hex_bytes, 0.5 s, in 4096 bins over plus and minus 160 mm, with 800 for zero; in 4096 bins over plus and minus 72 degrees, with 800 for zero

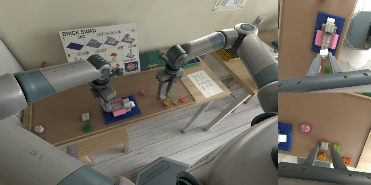R 193 650 499, 0 100 0, 91 0 41, 45. L -112 622 372, 0 100 0, 69 0 -73, 31. Camera 713, 7 80 60, 100 -8 0

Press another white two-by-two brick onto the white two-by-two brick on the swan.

8087FF800800800802A4F8B97F4805807808982D8F
